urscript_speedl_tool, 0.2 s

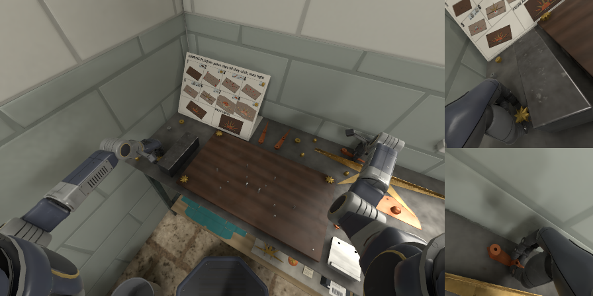R 593 665 462, 3 100 3, 66 -4 75, 7, tips 15 35 124, 24 57 125, 7 58 125, -10 40 59, -21 40 53. L -278 665 447, 0 100 1, -36 1 -93, 11, tips 15 -28 124, 15 -65 125, 6 -44 67, -10 -41 59, -21 -40 54. Base. Head 0 53. Camera 681, 0 80 60, 100 0 0

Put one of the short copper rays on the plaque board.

speedl(in_tool([0.000, 0.000, 0.000, 0.00, 0.00, 0.00]), a=5) # right
rq_move(255) # right
set_thumb([-0.011, -0.070, 0.031]) # right
set_index([0.008, 0.034, 0.013]) # right
set_middle([0.004, 0.032, 0.017]) # right
set_ring([0.004, -0.001, 0.012]) # right
set_little([-0.002, 0.003, 0.005]) # right
speedl(in_tool([-0.001, 0.000, -0.050, 0.00, 0.00, 0.00]), a=5) # left
rq_move(255) # left
set_thumb([0.000, 0.000, 0.000]) # left
set_index([0.000, 0.000, 0.000]) # left
set_middle([0.000, 0.000, -0.009]) # left
set_ring([0.000, 0.000, -0.008]) # left
set_little([-0.002, -0.004, -0.006]) # left
set_base([0.000, 0.000, 0.00])
set_head([0.00, 0.00])
